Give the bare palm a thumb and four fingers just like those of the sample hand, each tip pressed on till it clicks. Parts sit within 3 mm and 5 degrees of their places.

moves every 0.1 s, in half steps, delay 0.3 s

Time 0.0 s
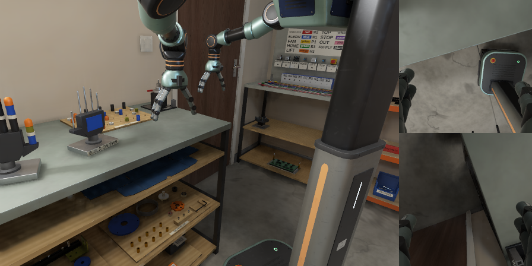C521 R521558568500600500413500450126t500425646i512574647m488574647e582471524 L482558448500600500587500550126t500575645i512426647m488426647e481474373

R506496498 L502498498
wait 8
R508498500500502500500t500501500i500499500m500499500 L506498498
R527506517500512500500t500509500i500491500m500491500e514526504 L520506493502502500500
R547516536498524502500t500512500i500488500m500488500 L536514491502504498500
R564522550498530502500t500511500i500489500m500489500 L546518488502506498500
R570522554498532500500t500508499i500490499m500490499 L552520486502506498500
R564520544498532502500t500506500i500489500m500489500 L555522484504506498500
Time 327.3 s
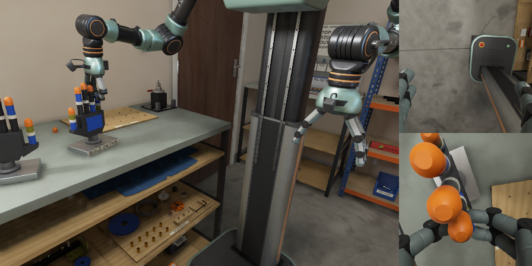C521 R413551456494600507430490571011t500484630i512510631m488514631e470499511 L579556379500600500431500572126t500575645i512426647m488426647e645486422

hold
Ri500501500
R501492502
R500468500
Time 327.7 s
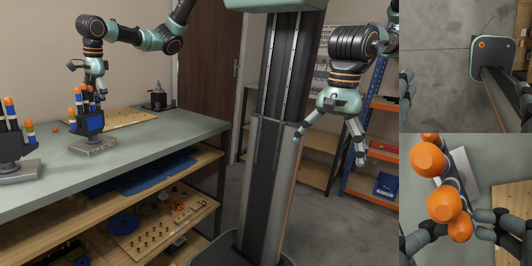C521 R413551456494600507430490571021t500480630i512518631m488519631e470499511 L579556379500600500431500572126t500575645i512426647m488426647e645486422

R500446500
R498438501
R494444505
R477454512499494498500
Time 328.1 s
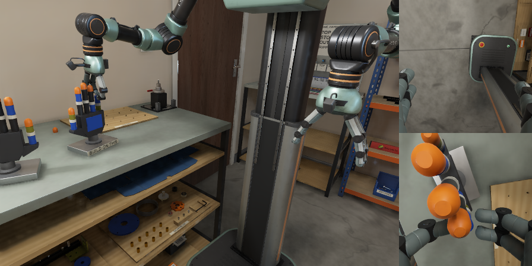C521 R413547456494600507430490571022t500479630i512519631m488519631e468497512 L579556379500600500431500572126t500575645i512426647m488426647e645486422

R456462520499486498500
R435468531499482498500
R422474537499480498500
R412476539499480498500
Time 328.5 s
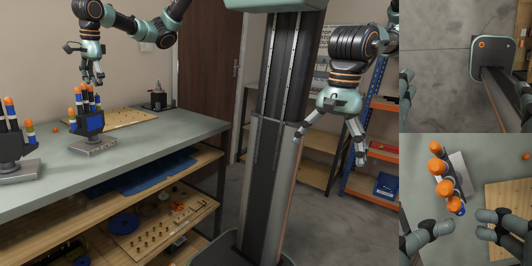C521 R410536458494600507428491569022t500479630i512519631m488519631e461490516 L579556379500600500431500572126t500575645i512426647m488426647e645486422

R410478539497482499500
R412480538497484499500
R420484536500486500500
R433486531501490502500
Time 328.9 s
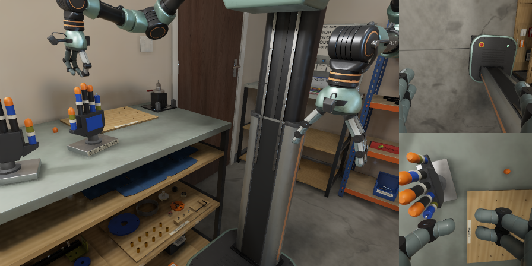C521 R393531466495600505419493558022t500479630i512519631m488519631e452482516 L579556379500600500431500572126t500575645i512426647m488426647e645486422

R449488523501494502500
R473494513
R493496504
hold
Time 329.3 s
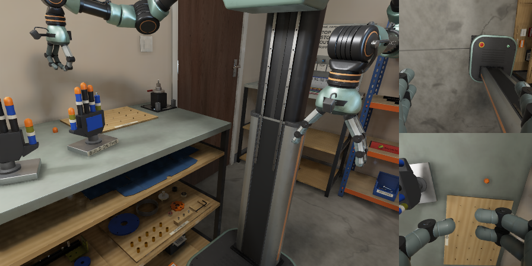C521 R376528473495600504414494551022t500479630i512519631m488519631e447479511 L579556379500600500431501572126t500575645i512426647m488426647e645486422

hold
hold
hold
R502502499 L502502499
